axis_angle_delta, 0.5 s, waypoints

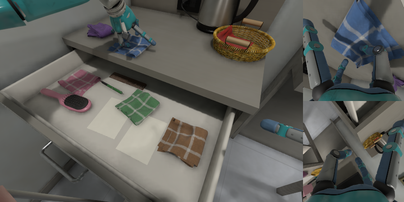R 345 -130 238, 77 18 -61, 59 15 79, 16, tips 0 -15 123, 96 0 109, 0 15 123, -96 0 108. L 567 382 156, 47 0 -88, -88 1 -47, 44, tips 0 28 123, 96 0 109, 0 -29 123, -94 0 110. Base. Head 31 49. Camera 143 41 412, 56 34 -75, 52 -85 0

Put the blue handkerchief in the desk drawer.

right position: 0.0 0.0 0.0; gripper: 1.6; thumb: 0.0 0.0 0.0; index: 0.1 0.0 -0.1; middle: 0.0 0.0 -0.1; ring: 0.0 0.0 0.0
left position: -2.4 0.0 -0.3; rotation: 0.25 0.83 0.51 0.1; gripper: 4.9; thumb: 0.0 0.4 0.2; index: -0.1 0.0 0.0; middle: 0.0 0.0 0.0; ring: -0.2 0.0 -0.2
base: 0.0 0.0 0.0
head: -0.1 -0.2
